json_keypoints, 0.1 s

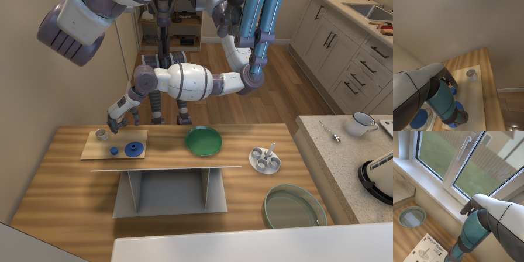R 766 5 601, 0 0 -100, 100 0 0, 83, tips 21 -14 152, 22 125 154, 9 55 93. L 430 -262 100, 0 1 -100, -26 96 1, 47, tips 21 -11 153, 21 -104 155, 9 -55 93. Base. Camera 1060 -165 761, -61 23 -76, 28 96 6
{"right": {"points": [766.7, 4.6, 721.3, 714.6, 4.7, 601.5, 818.0, 4.7, 601.1], "thumb": [21.4, -13.8, 151.9], "index": [22.0, 125.5, 154.1], "middle": [8.5, 54.6, 93.3]}, "left": {"points": [430.5, -263.0, 220.3, 421.2, -229.5, 100.6, 438.9, -294.6, 100.0], "thumb": [21.2, -11.4, 153.1], "index": [21.1, -104.0, 154.7], "middle": [8.6, -54.6, 93.0]}, "base": [0.0, 0.0, 0.000]}

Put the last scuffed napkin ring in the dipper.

{"right": {"points": [766.3, 4.2, 721.5, 714.3, 4.4, 601.7, 817.7, 4.4, 601.4], "thumb": [21.2, -13.5, 151.9], "index": [21.8, 129.6, 152.5], "middle": [8.3, 54.8, 92.8]}, "left": {"points": [415.1, -314.1, 215.9, 406.3, -281.3, 96.0, 424.1, -346.3, 95.8], "thumb": [21.2, -11.5, 153.2], "index": [21.2, -104.2, 154.7], "middle": [8.7, -54.6, 93.1]}, "base": [0.1, 0.0, 0.000]}
